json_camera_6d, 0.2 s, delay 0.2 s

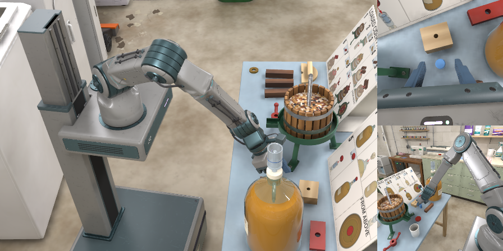R 296 160 1633, 59 73 34, -41 64 -65, 58. Camera 1296, -9 -74 -66
{"arm": {"position": [0.296, 0.160, 1.633], "rotation": [0.699, -0.243, -0.673, -0.409, 0.636, -0.655], "gripper": 0.058}}

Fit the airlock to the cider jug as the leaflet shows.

{"arm": {"position": [0.302, 0.167, 1.636], "rotation": [0.698, -0.243, -0.673, -0.410, 0.636, -0.654], "gripper": 0.058}}
